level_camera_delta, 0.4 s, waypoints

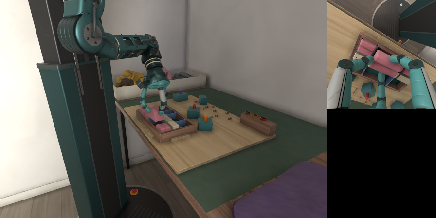R -30 268 662, 0 100 0, -45 0 89, 44, tips 0 -30 151, 27 16 152, -26 15 152. Base. Camera 374, -1 37 93, 100 2 0

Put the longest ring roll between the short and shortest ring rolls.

R499501501500500501485t500507498i487494496m513493495 B500500500
